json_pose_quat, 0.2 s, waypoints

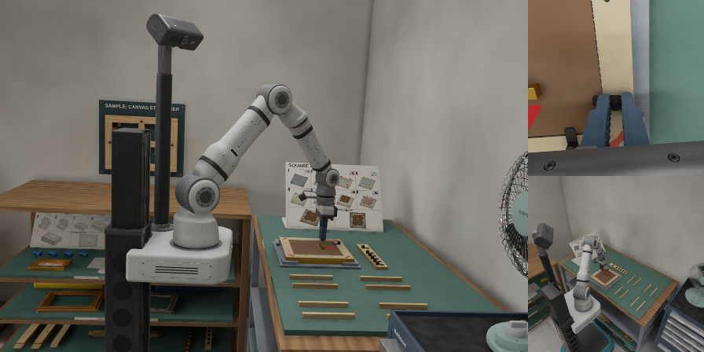R 503 268 61, -1 0 -100, -6 100 0, 10. Base. Camera 217 -1526 567, 3 99 -16, 100 -2 5
{"arm": {"position": [0.503, 0.268, 0.061], "rotation": [0.005, 0.030, -1.000, -0.002], "gripper": 0.010}, "base": [0.000, 0.000, 0.000]}

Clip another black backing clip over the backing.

{"arm": {"position": [0.503, 0.268, 0.058], "gripper": 0.000}}
